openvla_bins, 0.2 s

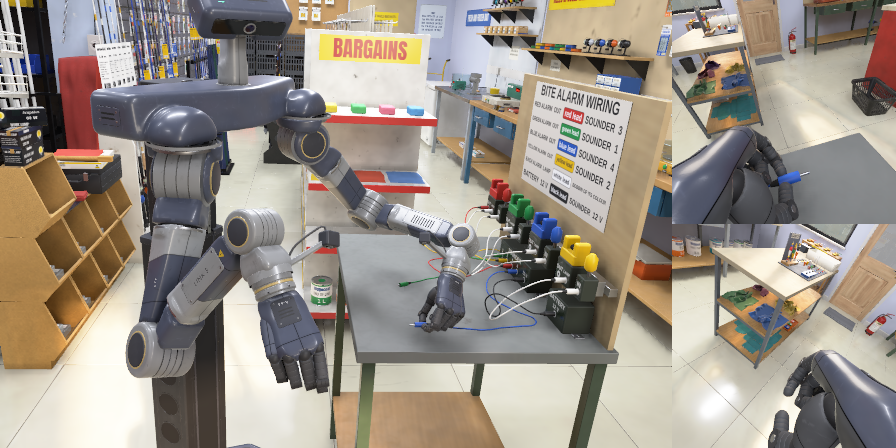R -28 227 789, 20 89 40, 32 33 -89, 8, tips 17 30 106, 18 63 108, 7 44 74, -10 40 66, -21 39 60. L 197 239 1261, -54 81 23, -11 -33 94, 1, tips 18 -34 106, 18 -57 108, 7 -44 67, -10 -41 60, -21 -40 54. Base. Camera 661, 5 -94 -33

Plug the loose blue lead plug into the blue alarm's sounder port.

128 128 128 128 128 128 22 128 128 128 128 128 128 128 128 128 128 128 128 128 128 128 128 127 128 128 128 128 0 128 128 128 128 128 128 128 128 128 128 128 128 128 128 128 128 128 128
